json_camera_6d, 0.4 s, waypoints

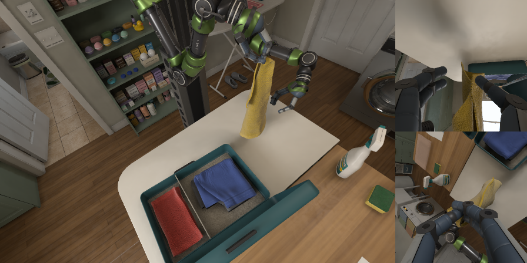R 206 -235 604, 54 66 52, -77 15 62, 0, tips 0 -2 144, 12 -6 144, -12 3 147. L 397 -126 930, -59 64 49, 26 72 -64, 47, tips 0 33 145, 12 -32 146, -12 -32 146. Base. Camera 895, -13 -58 -81
{"right": {"position": [0.206, -0.235, 0.604], "rotation": [-0.327, 0.739, -0.590, -0.773, 0.151, 0.617], "gripper": 0.000, "thumb": [0.000, -0.002, 0.144], "index": [0.012, -0.006, 0.144], "middle": [-0.012, 0.003, 0.147]}, "left": {"position": [0.397, -0.126, 0.930], "rotation": [0.762, 0.249, 0.598, 0.264, 0.724, -0.637], "gripper": 0.047, "thumb": [0.000, 0.033, 0.145], "index": [0.012, -0.032, 0.146], "middle": [-0.012, -0.032, 0.146]}, "base": [0.000, 0.000, 0.000]}

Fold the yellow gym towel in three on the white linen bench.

{"right": {"position": [0.206, -0.235, 0.604], "rotation": [-0.327, 0.738, -0.590, -0.772, 0.151, 0.617], "gripper": 0.000, "thumb": [0.000, 0.027, 0.122], "index": [0.012, -0.025, 0.131], "middle": [-0.012, -0.026, 0.130]}, "left": {"position": [0.366, -0.086, 0.924], "rotation": [0.722, 0.225, 0.654, 0.380, 0.661, -0.647], "gripper": 0.048, "thumb": [0.000, 0.033, 0.145], "index": [0.012, -0.032, 0.146], "middle": [-0.012, -0.032, 0.146]}, "base": [0.000, 0.000, 0.000]}
